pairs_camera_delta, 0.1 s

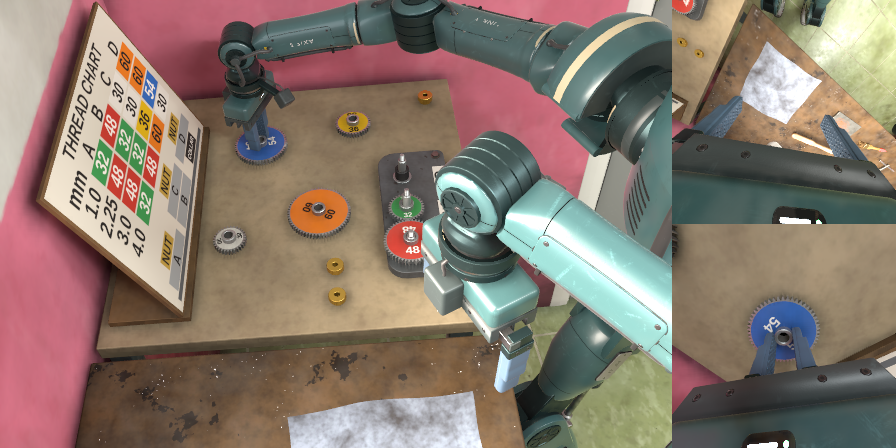R -143 -159 1392, 8 64 77, -38 73 -57, 24. L 129 101 725, 7 64 77, 45 66 -59, 110. Base. Camera 979, -7 -64 -77

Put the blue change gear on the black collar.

R: position x=+1 y=-1 z=-3 rotation rx=+0.0 ry=-0.2 rz=-0.2 grip=-10
